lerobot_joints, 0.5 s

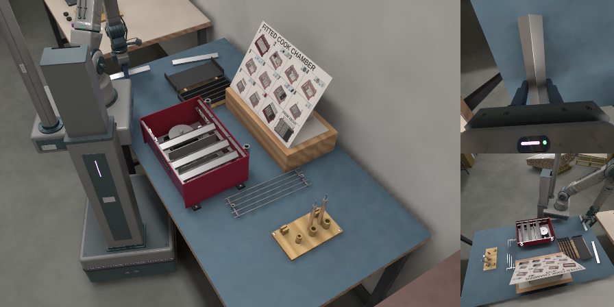R joints 20 36 6 139 -34 6 92, 373 -79 52, 0 0 -100, -96 -29 0, 36. Torso joints 543. Base. Camera -1284 -351 1252, 67 -9 -74, -13 -99 0
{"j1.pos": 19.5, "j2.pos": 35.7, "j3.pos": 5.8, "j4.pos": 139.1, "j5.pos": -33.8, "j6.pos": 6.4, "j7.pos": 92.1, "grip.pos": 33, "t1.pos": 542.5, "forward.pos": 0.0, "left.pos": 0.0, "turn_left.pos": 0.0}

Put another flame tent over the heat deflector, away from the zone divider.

{"j1.pos": 52.1, "j2.pos": 27.2, "j3.pos": 20.6, "j4.pos": 140.4, "j5.pos": -34.6, "j6.pos": 17.1, "j7.pos": 72.3, "grip.pos": 24, "t1.pos": 542.0, "forward.pos": -0.1, "left.pos": 0.0, "turn_left.pos": 0.0}
